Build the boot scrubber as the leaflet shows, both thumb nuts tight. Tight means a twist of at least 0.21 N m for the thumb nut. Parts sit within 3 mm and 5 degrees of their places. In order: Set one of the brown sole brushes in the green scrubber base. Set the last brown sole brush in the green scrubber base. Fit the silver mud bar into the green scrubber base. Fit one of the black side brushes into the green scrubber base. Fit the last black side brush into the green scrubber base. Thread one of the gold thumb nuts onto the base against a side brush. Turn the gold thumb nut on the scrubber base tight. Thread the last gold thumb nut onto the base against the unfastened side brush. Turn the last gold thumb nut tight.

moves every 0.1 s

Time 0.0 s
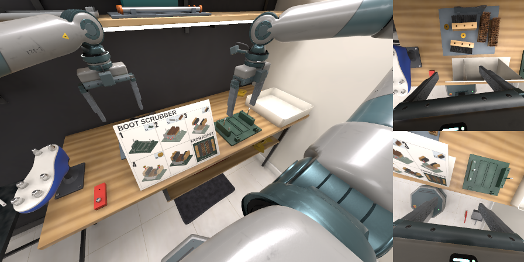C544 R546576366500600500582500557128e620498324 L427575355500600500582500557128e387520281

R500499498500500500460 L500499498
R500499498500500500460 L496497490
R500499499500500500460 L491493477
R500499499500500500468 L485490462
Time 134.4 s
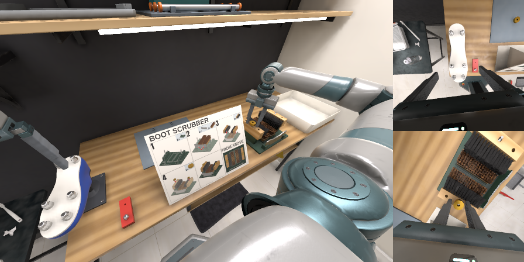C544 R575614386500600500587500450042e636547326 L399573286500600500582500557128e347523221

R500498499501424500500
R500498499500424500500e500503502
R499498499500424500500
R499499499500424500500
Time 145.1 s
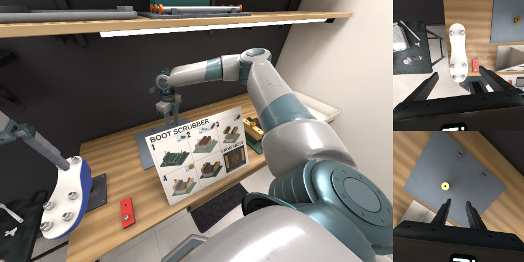C544 R468619384501600500554499584047e550536373 L400575286500600500582500557128e347524221

R447530473500487501500
R461533479500490500500
R474531487
R487522493
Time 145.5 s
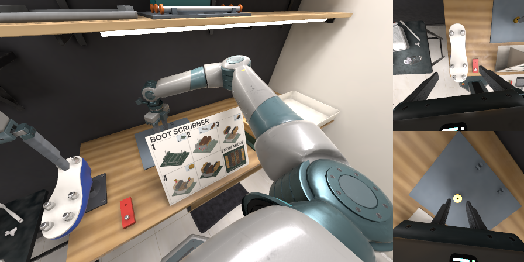C544 R453630377501600500543499590047e536541373 L400574286500600500582500557128e348523221

R496512496500499501500
R499504498
hold
hold
hold
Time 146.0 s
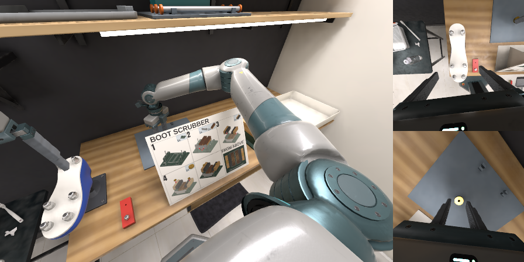C544 R452632376500600500542500591047e534544373 L400574286500600500582500557128e347523221

hold
hold
R502499500
hold
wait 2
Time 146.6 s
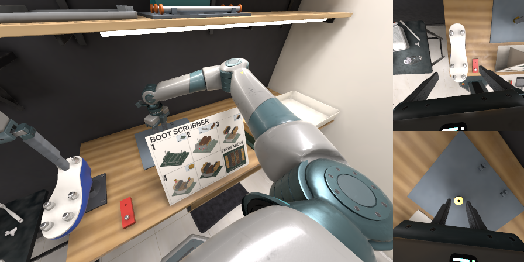C544 R452632377500600500542500591047e535544373 L400574286500600500582500557128e347523221

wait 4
R500509500
R500519501e494511500
R500525500e495514500
R500523500e496513500
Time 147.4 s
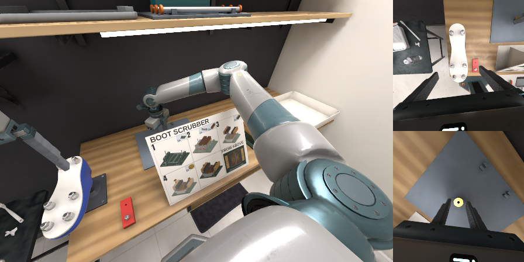C544 R452637377500600500542500591047e534546373 L400575286500600500582500557128e347524221

R500515500e496508499
R501508500
hold
hold
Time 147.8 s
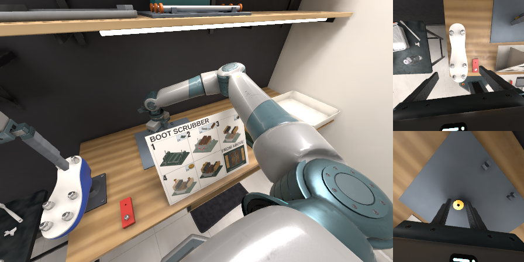C544 R452640377500600500542500591047e533547373 L400574286500600500582500557128e347523221

hold
R501499499500500501460
R500499499500500501460
R500499499500500500468
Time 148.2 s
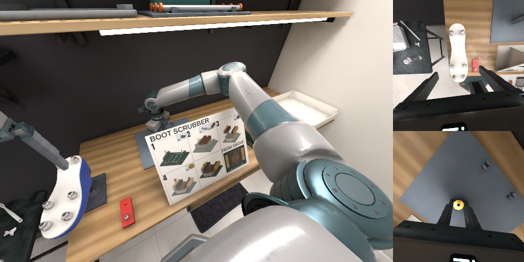C544 R452640377500600500542500591031e534547373 L400574286500600500582500557128e347523221

hold
hold
hold
R503483500
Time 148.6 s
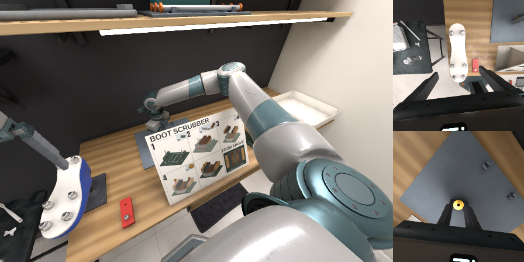C544 R452640377500600500542500591031e533547373 L400574286500600500582500557128e347523221

R506466501500498500500
R516452506500495501500
R529447510500491500500
R543453515500486500500e542477500
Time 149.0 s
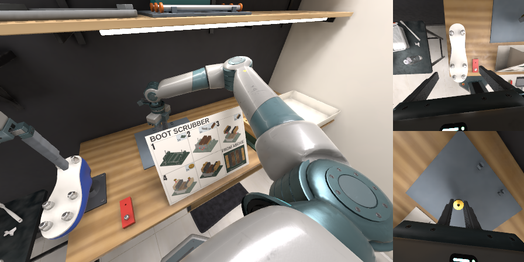C544 R456628379500600500538500592031e539541373 L400574286500600500582500557128e348523221

R554461519500483500500e552480498
R561472522500481499500
R565480524500479499500
R566485525500478499500
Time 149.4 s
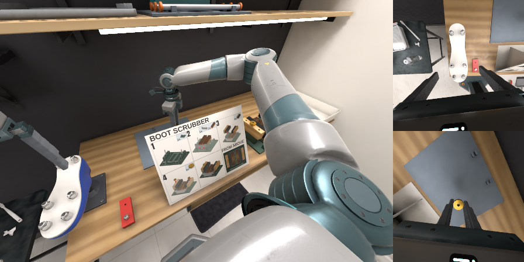C544 R471618384499600501522500597031e557536373 L400573286500600500582500557128e347523221

R567489525500478500500e557502491
R568492525500478500500e555502489
R568493524500478500500
R569493523500478499500
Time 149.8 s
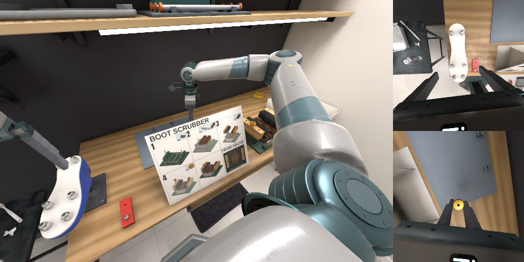C544 R494615394499600500495500600031e576537369 L399573286500600500582500557128e347523221

R569493522500478499500
R569493521500478499500
R569493519500478500500e546506480
R570493517500478500500e545505478
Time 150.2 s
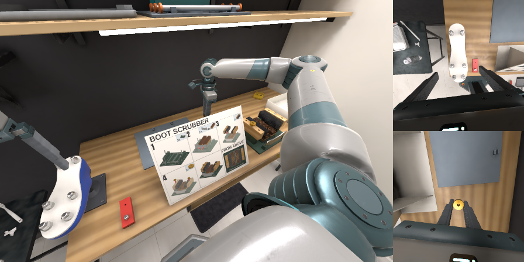C544 R516613401499600500471500596031e592539363 L399574286500600500582500557128e347523221

R570493515501478500500e543505477
R571493513501478499500
R571492512501478499500
R571492511500477499500
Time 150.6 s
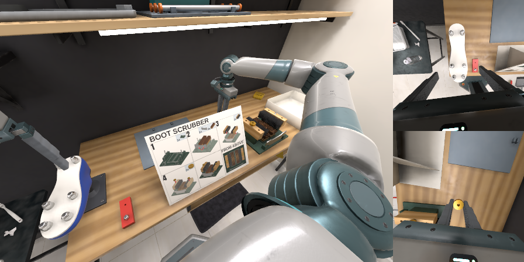C544 R535612406499600500452500587031e607541355 L399574286500600500582500557128e347523221

R571493509500477499500
R572493507500477500500
R572493505500478500500
R572492503501478500500
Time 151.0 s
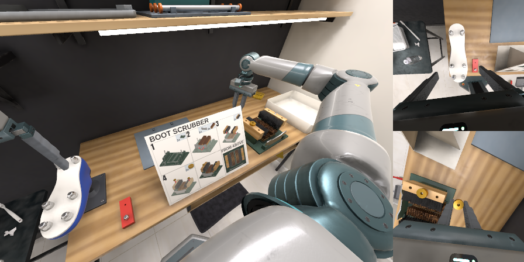C544 R560610410499600500429499571031e618545346 L399574286500600500582500557128e347523221

R572492502501478499500
R572492501501478499500
R572493500500478499500
R572494500500478499500
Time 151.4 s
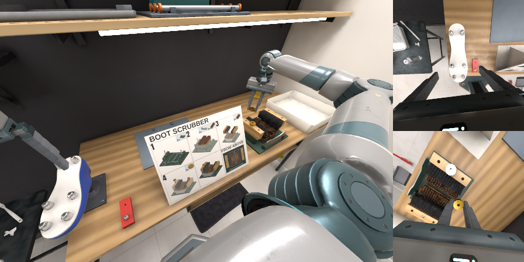C544 R583608411499600500414499552031e627548337 L399574286500600500582500557128e347523221

R572495500500478499500
R572497500500478499500
R569499500500479499500
R558504500501482499500
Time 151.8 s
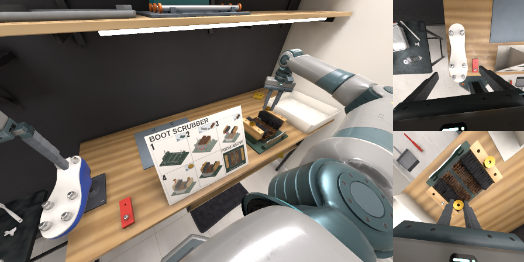C544 R603607411499600500405499533031e632550331 L399574286500600500582500557128e347523221

R543507500501487499500
R526507499501492499500
hold
R505500499500498500500
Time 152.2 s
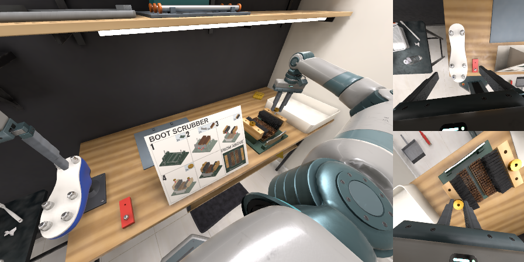C544 R617610412500600500402500518031e634551328 L399574286500600500582500557128e346523221

hold
R500498498
hold
hold
hold
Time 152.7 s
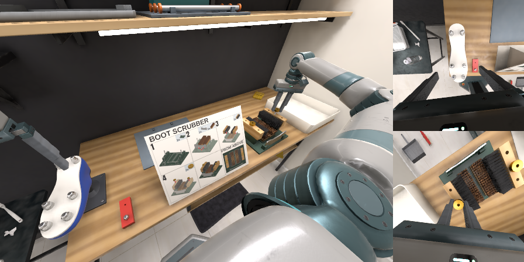C544 R617610412500600500402500518031e634551328 L399574286500600500582500557128e346523221

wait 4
R499498498
hold
hold
R499498499
hold
hold
R501501499
R502503499
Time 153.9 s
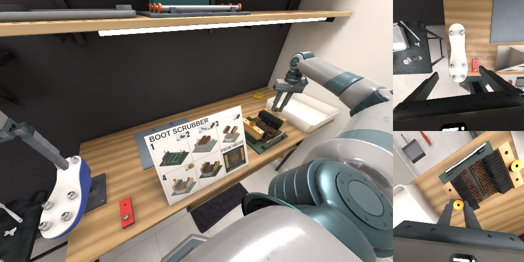C544 R617610412500600500402500518031e634551328 L399574286500600500582500557128e346523221

R503505499
R502505499
R501506499
R500506499
